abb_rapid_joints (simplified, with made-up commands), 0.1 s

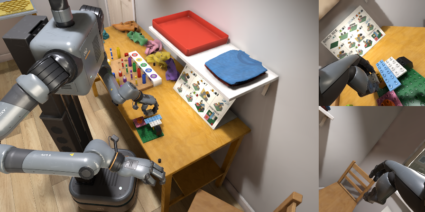R joints -50 53 32 129 -139 25 -153, 419 -412 297, 47 -6 -88, 87 -15 47, 44, tips 17 16 124, 26 77 125, 6 77 125, -13 40 67. L joints -12 23 -59 113 -36 -86 89, 345 83 90, 1 1 -100, -88 -48 -1, 26, tips 17 -25 123, 25 -67 125, 6 -67 124, -14 -42 57. Torso joints 771. Base. Camera 465 -776 1045, -5 69 -72, 100 8 1
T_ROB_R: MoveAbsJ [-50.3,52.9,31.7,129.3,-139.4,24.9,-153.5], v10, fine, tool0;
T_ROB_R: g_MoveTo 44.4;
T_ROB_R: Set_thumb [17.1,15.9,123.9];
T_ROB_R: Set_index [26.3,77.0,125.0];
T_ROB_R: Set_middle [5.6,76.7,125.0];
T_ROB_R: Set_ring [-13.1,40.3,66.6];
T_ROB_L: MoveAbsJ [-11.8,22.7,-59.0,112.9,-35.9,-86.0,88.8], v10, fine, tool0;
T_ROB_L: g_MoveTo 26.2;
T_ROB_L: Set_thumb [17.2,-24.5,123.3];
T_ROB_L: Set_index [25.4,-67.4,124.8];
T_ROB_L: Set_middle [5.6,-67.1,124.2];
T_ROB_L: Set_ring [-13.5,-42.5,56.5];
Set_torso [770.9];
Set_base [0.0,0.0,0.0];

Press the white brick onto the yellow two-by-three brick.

T_ROB_R: MoveAbsJ [-50.1,53.0,31.6,129.2,-139.4,25.0,-153.5], v10, fine, tool0;
T_ROB_R: g_MoveTo 44.8;
T_ROB_R: Set_thumb [17.2,16.0,123.9];
T_ROB_R: Set_index [26.6,77.0,125.0];
T_ROB_R: Set_ring [-13.2,40.6,66.0];
T_ROB_L: MoveAbsJ [-11.4,22.1,-59.1,110.6,-35.9,-84.8,89.7], v100, fine, tool0;
T_ROB_L: g_MoveTo 11.3;
T_ROB_L: Set_thumb [19.2,-42.1,118.9];
T_ROB_L: Set_index [24.4,-57.4,121.8];
T_ROB_L: Set_middle [5.6,-59.6,121.7];
T_ROB_L: Set_ring [-13.4,-42.2,56.8];
Set_base [0.1,0.0,0.0];
